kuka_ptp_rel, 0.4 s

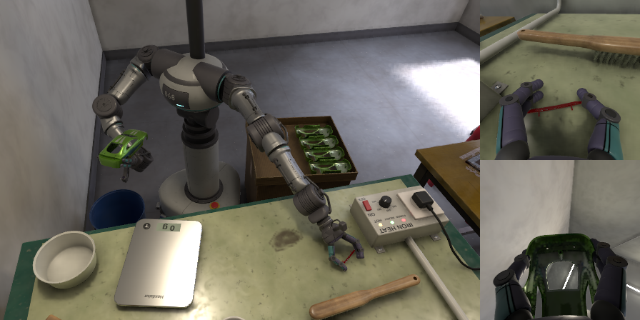R joints 68 11 72 82 111 -89 34, 424 15 813, 70 18 69, -25 97 0, 64, tips 0 -38 96, 8 37 97, -8 38 97. L joints 104 48 -36 33 -23 -7 133, 335 703 773, 32 85 -42, 90 -41 -15, 39, tips 0 26 96, 8 -24 97, -8 -24 97. Torso joints 104. Camera 819 663 1491, -62 -35 -70, -52 85 3

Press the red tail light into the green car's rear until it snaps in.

R: GRIP(49.1)
L: PTP_REL {A1 8.50, A2 2.27, A3 5.43, A4 4.85, A5 -3.66, A6 -1.54, A7 -9.16}
L: GRIP(38.3)
